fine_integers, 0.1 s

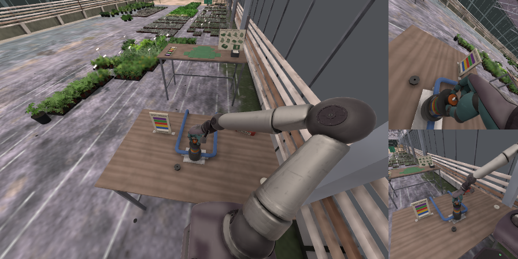R 463 192 168, 0 0 -100, 42 91 0, 12, tips 15 28 124, 17 67 125, 6 43 65, -10 41 58, -21 41 52. Base. Camera 20 160 778, 66 5 -75, 8 -100 0
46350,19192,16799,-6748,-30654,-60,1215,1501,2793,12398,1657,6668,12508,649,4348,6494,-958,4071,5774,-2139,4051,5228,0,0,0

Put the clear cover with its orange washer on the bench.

46374,19146,18825,-6749,-30655,-60,0,1779,4786,11796,1837,4801,11901,649,4448,6294,-1058,4171,5674,-2111,4071,5191,-13,8,5
